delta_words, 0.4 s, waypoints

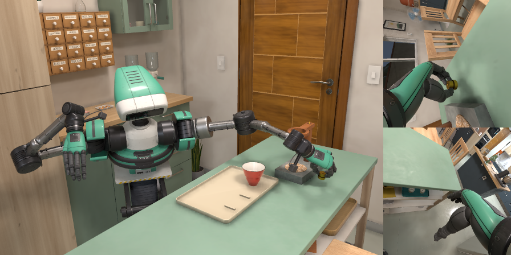R -407 518 1127, 0 100 0, 24 0 -97, 96, tips 15 -12 123, 21 106 124, 4 106 125, -13 107 122, -28 104 102. L 499 618 1242, 27 77 57, -89 -3 46, 16, tips 16 -31 124, 23 -64 125, 6 -61 125, -10 -41 57, -22 -41 52. Base. Camera 674, -1 31 95, 100 3 0

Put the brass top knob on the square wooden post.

R right 0 L left 44 up 20 near 38 tipnear 11 cw 7 tipleft 12 close 16t500485495i499507498m500508497r500499499l500500500
